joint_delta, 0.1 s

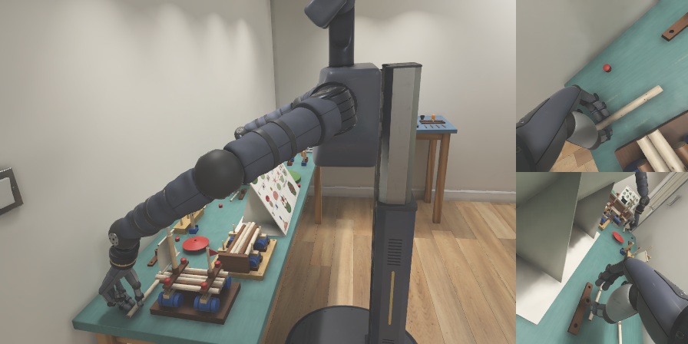R joints 56 59 -77 70 130 -71 -102, 487 -329 76, -2 18 -98, -6 98 18, 28, tips 15 25 125, 24 68 125, 7 68 125, -10 40 66, -21 39 60. L joints 73 55 -107 66 89 -41 13, 562 435 21, -33 1 -94, -94 3 33, 19, tips 15 -30 124, 24 -64 125, 6 -64 125, -10 -40 66, -21 -39 60. Torso joints 726. Base. Camera 31 1064 620, 25 -91 -33, -97 -24 -7

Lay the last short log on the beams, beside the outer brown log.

R500500500500500500500500t500500500i500500500r500500500l500500500 L498498500498499502500493t500496500i500505500m500504500r500500500l500500500 B500500500
